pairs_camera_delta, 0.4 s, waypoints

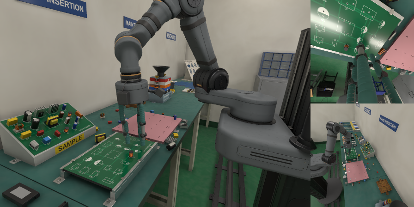R -63 119 603, 5 95 31, -67 -19 71, 47. Base. Camera 353, 5 -96 -28

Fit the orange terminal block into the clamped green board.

position x=+13 y=-25 z=+101 rotation rx=+10.4 ry=+25.7 rz=+6.3 | base forward=+0 left=+0 turn_left=+0.0
